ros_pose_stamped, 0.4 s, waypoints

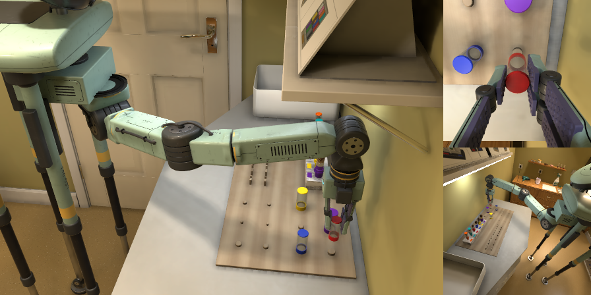R 863 -225 114, 0 0 -100, 100 2 0, 23. Base. Camera 735 -1012 868, -15 81 -57, 99 16 -3
pose: {position: {x: 0.8626, y: -0.2255, z: 0.1145}, orientation: {x: -0.699, y: -0.715, z: -0.002, w: 0.000}}
gripper: {position: 0.0229}
base: {forward: 0.0000, left: 0.0000, turn_left: 0.000}

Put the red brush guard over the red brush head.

pose: {position: {x: 0.8579, y: -0.1676, z: 0.1838}, orientation: {x: -0.703, y: -0.712, z: -0.002, w: 0.001}}
gripper: {position: 0.0150}
base: {forward: -0.0003, left: 0.0002, turn_left: 0.000}
